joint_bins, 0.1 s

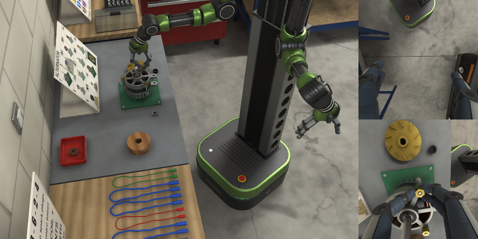R joints 26 -11 102 -5 -54 -171, 408 -384 138, -4 3 -100, -84 54 5, 11, tips 0 -13 145, 12 15 147, -12 13 147. L joints 51 -14 124 -42 -106 -101, 198 481 256, 0 0 -100, -81 59 0, 126, tips 0 75 145, 12 -74 147, -12 -74 147. Torso joints 831. Base. Camera 1175 893 1439, -40 -52 -76, -77 63 -3

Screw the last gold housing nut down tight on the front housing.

122 130 127 102 116 175 0 128 132 126 128 124 127 128 125 126 128 128 128 128 128 128 255 128 128 128 128 128 128 128 128 128 128 128 128 128
